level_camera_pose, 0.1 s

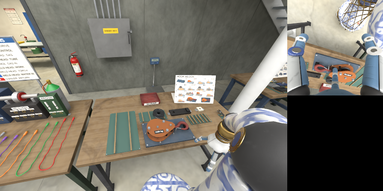R 346 573 257, 0 100 0, -100 0 -1, 142, tips 0 -82 147, 71 41 147, -71 41 147. Base. Camera 744, 0 60 80, 100 0 0
R587643314500600500400500499142t500500500i500500500m500500500 B500500500

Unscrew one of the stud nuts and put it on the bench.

R586643315500600500400500502142t500502500i499499500m501499500
